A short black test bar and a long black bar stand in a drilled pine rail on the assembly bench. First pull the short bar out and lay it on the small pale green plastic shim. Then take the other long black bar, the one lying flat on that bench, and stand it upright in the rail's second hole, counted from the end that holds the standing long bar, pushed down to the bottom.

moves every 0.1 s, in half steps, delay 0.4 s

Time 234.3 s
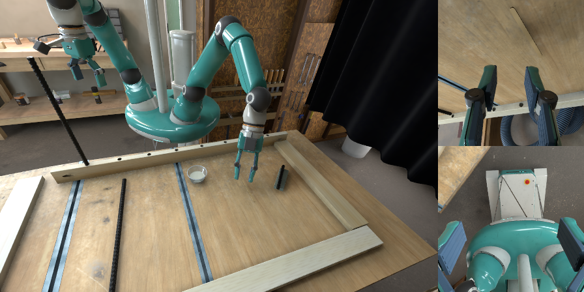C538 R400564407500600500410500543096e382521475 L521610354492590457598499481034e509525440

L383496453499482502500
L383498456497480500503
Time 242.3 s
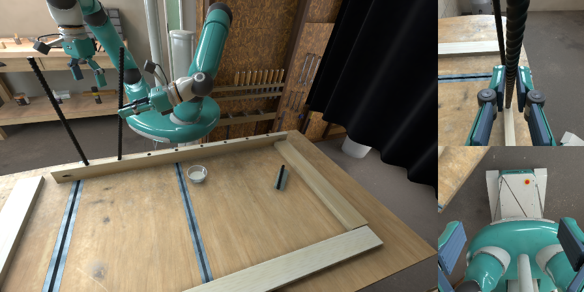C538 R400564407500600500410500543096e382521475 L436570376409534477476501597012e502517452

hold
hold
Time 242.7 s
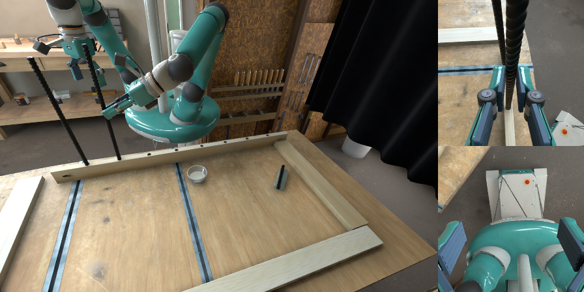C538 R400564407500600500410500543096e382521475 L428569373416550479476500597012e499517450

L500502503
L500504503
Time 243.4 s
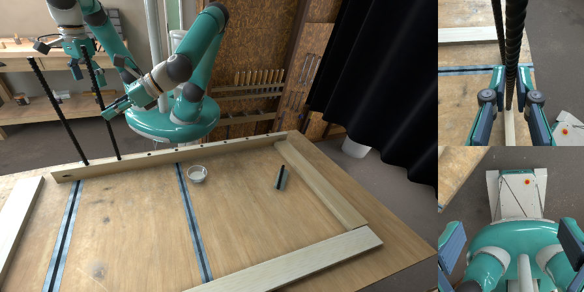C538 R400564407500600500410500543096e382521475 L428570373416550479476500597012e499517449

L502508501
L500508500
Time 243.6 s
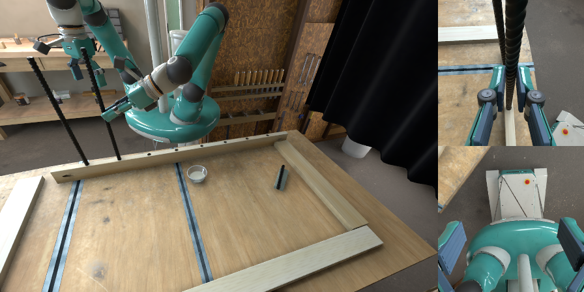C538 R400564407500600500410500543096e382521475 L428572373416550479476500597012e499517449

L500508500
L500510503
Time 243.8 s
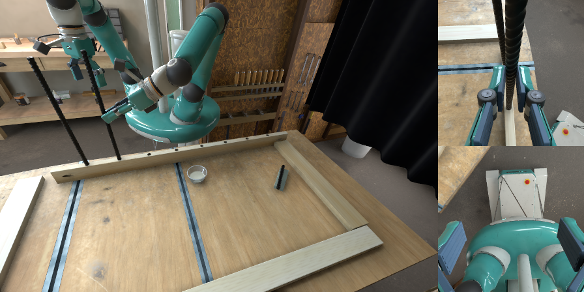C538 R400564407500600500410500543096e382521475 L428573373416550479476500597012e499517448

L502496501
hold
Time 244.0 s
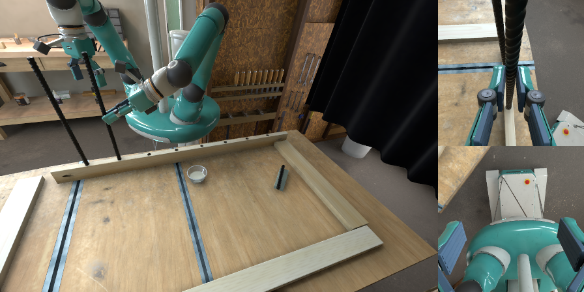C538 R400564407500600500410500543096e382521475 L428574373416550479476500597012e499517448

hold
hold
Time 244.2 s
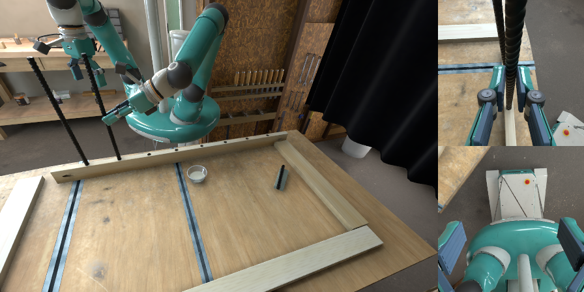C538 R400564407500600500410500543096e382521475 L428574373415549479476500597012e499517448

hold
hold
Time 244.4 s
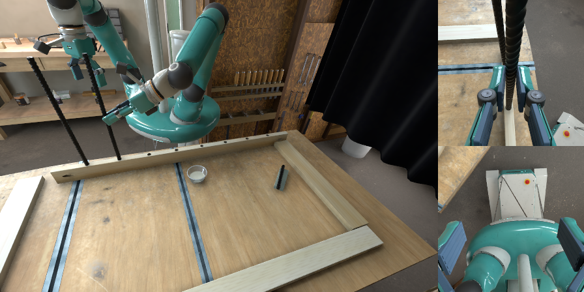C538 R400564407500600500410500543096e382521475 L428574373415549479476500597012e499517448

L499498502500500500528
hold
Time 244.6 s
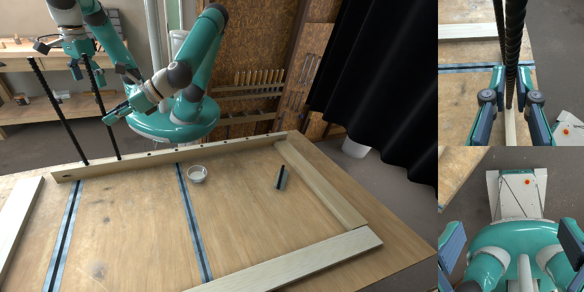C538 R400564407500600500410500543096e382521475 L428574373416550479476500597012e499517448

hold
L502498501
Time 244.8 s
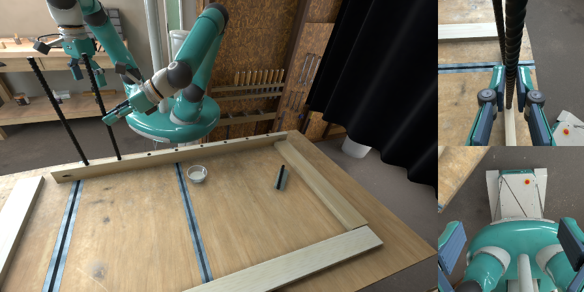C538 R400564407500600500410500543096e382521475 L428574373416550479476500597012e499517448

hold
hold
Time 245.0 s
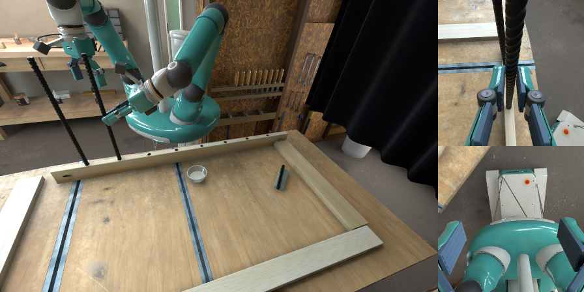C538 R400564407500600500410500543096e382521475 L428574373416550479476500597016e499517448

L504496501
L515490504
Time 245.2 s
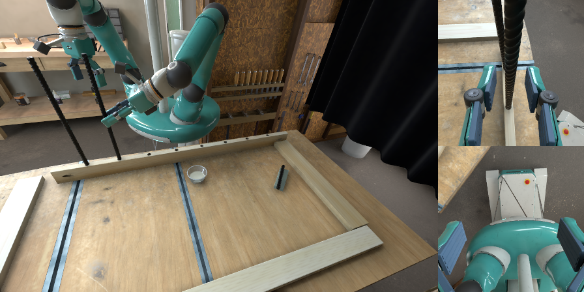C538 R400564407500600500410500543096e382521475 L428574373416550479476500597040e499517448

L534484509
L559474517
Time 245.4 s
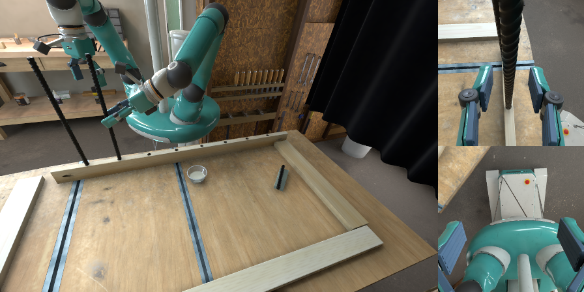C538 R400564407500600500410500543096e382521475 L428574373416550479476500597040e499517448

L576466521
L583462522
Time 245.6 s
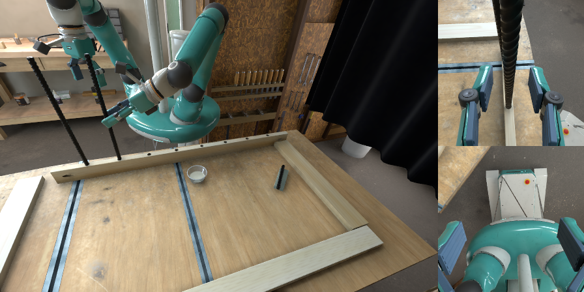C538 R400564407500600500410500543096e382521475 L428574373416550479476500597040e499517448

L574466520
L553474515
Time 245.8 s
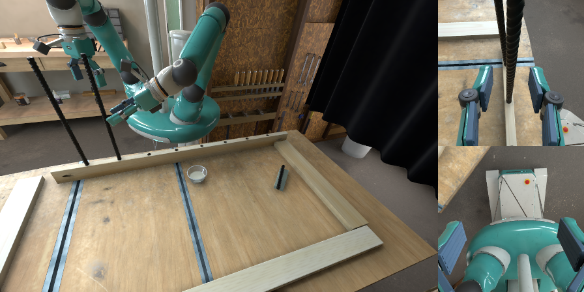C538 R400564407500600500410500543096e382521475 L435572375416549479476500597040e501517452

L532484508
L515492504
